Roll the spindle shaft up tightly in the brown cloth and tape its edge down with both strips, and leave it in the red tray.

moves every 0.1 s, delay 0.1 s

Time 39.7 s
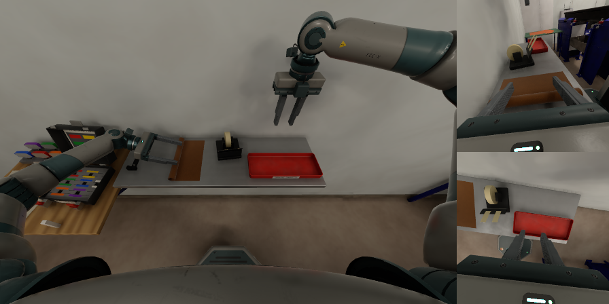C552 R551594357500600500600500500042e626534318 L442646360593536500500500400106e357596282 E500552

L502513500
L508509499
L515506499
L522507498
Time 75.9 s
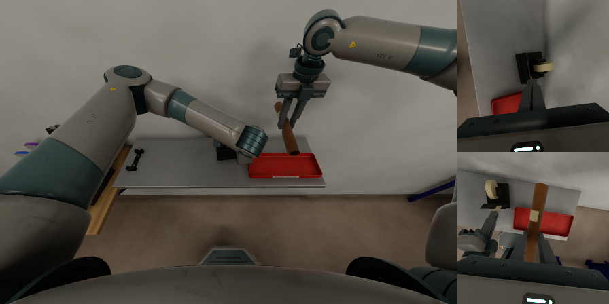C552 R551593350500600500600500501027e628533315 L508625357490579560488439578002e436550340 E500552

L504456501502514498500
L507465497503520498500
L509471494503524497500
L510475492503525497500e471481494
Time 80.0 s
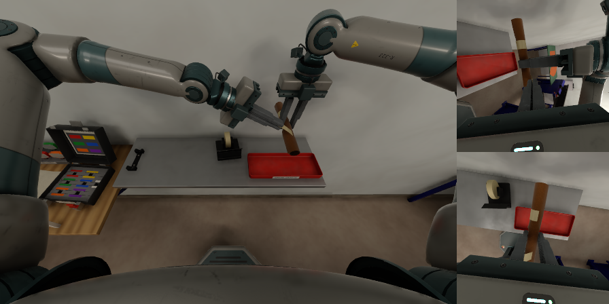C552 R551593350494600499600506500027e631535313 L540580337588547501547412500002e398531329 E500552

R498497498500500523500 L499507497500500489500
R498496499500500523500 L499506497500500488500
R498496499500500523500 L499505497500500488500
R498496499501500523500 L499505497500500488500
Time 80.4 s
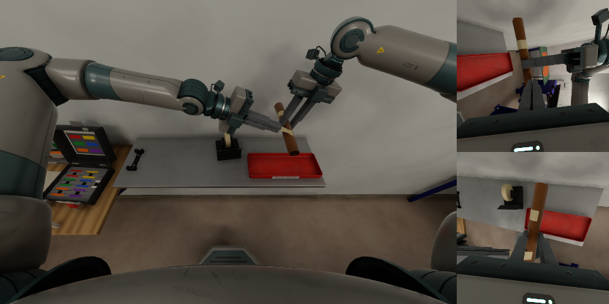C552 R550593350468595499595532500027e641542304 L540582337593536501536407500002e393543329 E500552

R497496499501500524500 L499505497500500488500
R498496499501500524500 L500506497500500487500
R498496499500500524500 L500507497501500487500
R498496499500501523500e517521474 L500510498501500487500
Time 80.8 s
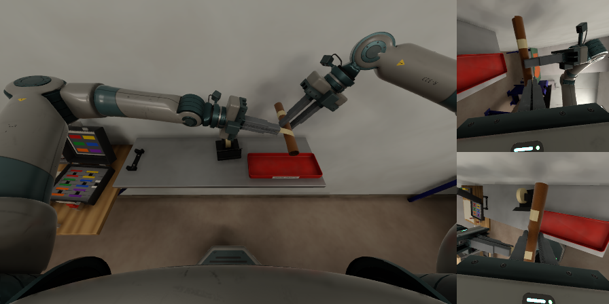C552 R550592350444583499583556501027e649551294 L540585337597524501524403500002e391557328 E500552

R498495499500501523500e515520475 L501512498500500488500
R498495499500501524500e514519475 L502514498500500488500
R498495499500500524500 L504514497500500488500
R499496499500500524500 L507514497500500488500
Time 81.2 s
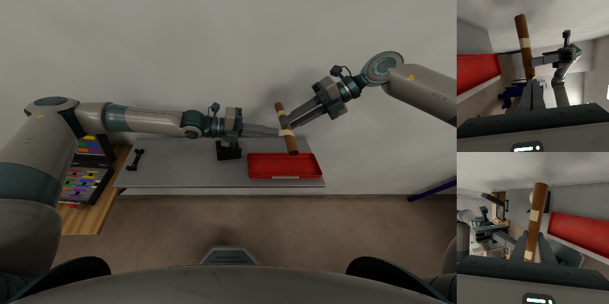C552 R549592350424565499565576500027e654557285 L541589337599511501511401500002e390568326 E500552

R498496499501500524500 L508512498500500489500
R499496499501501524500 L509510498500500492500
R498496499500501522500 L508507498
R499496499500501516500 L508505497
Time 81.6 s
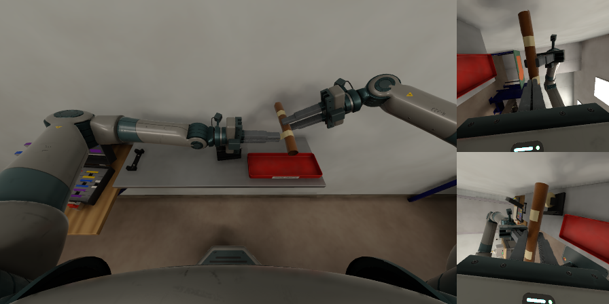C552 R549592350410543499543590500027e657565279 L544593337600501501501400500002e393576326 E500552

R499496499500500510500 L508504498
hold
L502501498500500499536
L500499498
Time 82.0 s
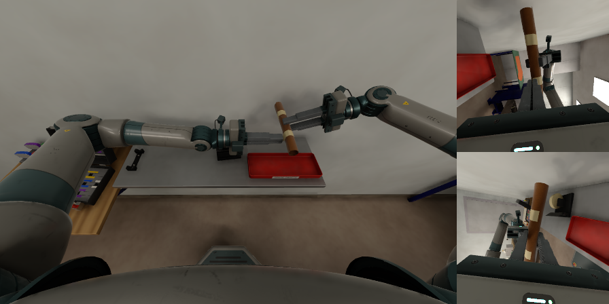C552 R549591350406535499535594500027e657567278 L546594337600500501500400500002e395579326 E500552

L499498498
R499497498500500501500 L499497498501500500500
hold
hold
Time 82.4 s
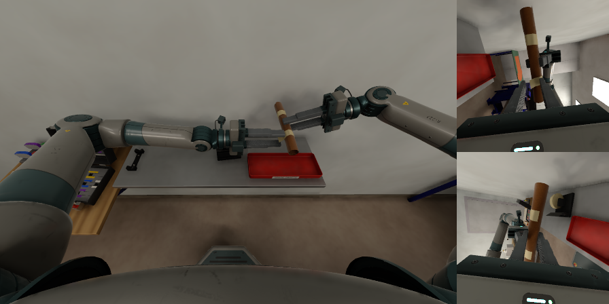C552 R549591350406535499535594500027e657567278 L546594337600500501500400500038e395579326 E500552

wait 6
L499499498
hold
hold
hold
L501503498
L503507497499500500500
L504511497
